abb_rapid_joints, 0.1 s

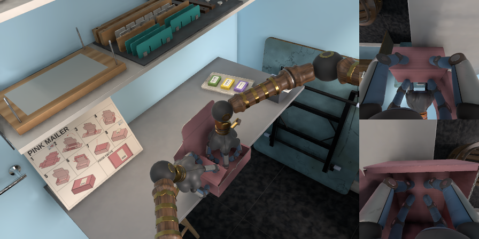R joints 26 78 -101 84 79 -78 -75, 730 -63 921, 0 0 -100, -71 70 0, 41, tips 0 -30 179, 30 0 179, -1 30 179, -30 0 179. L joints 49 65 -89 91 96 -64 -98, 721 90 983, 3 -65 -76, 69 56 -46, 81, tips 0 50 179, 50 0 179, 0 -51 179, -50 -1 179. Torso joints 418. Base. Camera 219 594 1940, 56 -48 -67, -73 -67 -13
T_ROB_R: MoveAbsJ [25.7,78.4,-100.8,83.8,79.2,-78.0,-74.9], vmax, fine, tool0;
T_ROB_R: g_MoveTo 40.6;
T_ROB_R: Set_thumb [0.0,-29.9,179.1];
T_ROB_R: Set_index [30.1,-0.2,179.0];
T_ROB_R: Set_middle [-1.0,30.3,179.1];
T_ROB_R: Set_ring [-30.0,0.4,179.0];
T_ROB_L: MoveAbsJ [49.2,64.5,-88.7,91.4,96.0,-64.4,-98.1], vmax, fine, tool0;
T_ROB_L: g_MoveTo 81.0;
T_ROB_L: Set_thumb [0.0,49.6,178.8];
T_ROB_L: Set_index [50.1,0.3,178.8];
T_ROB_L: Set_middle [-0.5,-51.0,179.0];
T_ROB_L: Set_ring [-49.8,-1.0,178.9];
Set_torso [417.5];
Set_base [0.0,0.0,0.0];

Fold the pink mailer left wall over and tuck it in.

T_ROB_R: MoveAbsJ [25.6,77.7,-101.3,83.2,78.9,-77.4,-75.4], vmax, fine, tool0;
T_ROB_R: g_MoveTo 44.0;
T_ROB_R: Set_thumb [0.0,-31.8,180.7];
T_ROB_R: Set_index [32.1,-0.2,180.0];
T_ROB_R: Set_middle [1.0,32.4,181.1];
T_ROB_R: Set_ring [-33.0,0.2,180.8];
T_ROB_L: MoveAbsJ [48.5,65.3,-89.3,91.6,95.0,-64.6,-96.6], vmax, fine, tool0;
T_ROB_L: g_MoveTo 79.9;
T_ROB_L: Set_thumb [0.0,49.6,179.5];
T_ROB_L: Set_middle [-0.2,-49.9,179.0];
T_ROB_L: Set_ring [-49.9,-1.2,179.4];
Set_torso [416.7];
Set_base [0.0,0.1,0.0];
